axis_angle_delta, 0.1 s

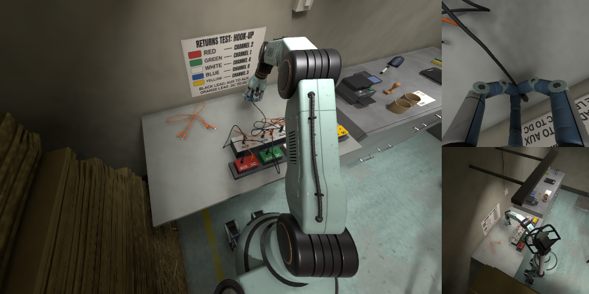R 613 -175 947, 8 11 -99, 84 52 13, 0, tips 0 -2 132, 10 6 132, -8 5 131. Base. Camera 39 188 1503, 51 -17 -85, -31 -95 0

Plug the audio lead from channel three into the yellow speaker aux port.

position: -0.5 -2.9 1.3; rotation: 0.32 -0.10 -0.94 9.1; thumb: 0.0 1.1 -0.9; index: -1.5 -0.9 -1.2; middle: 1.4 -0.8 -1.1
base: 0.0 0.0 0.0
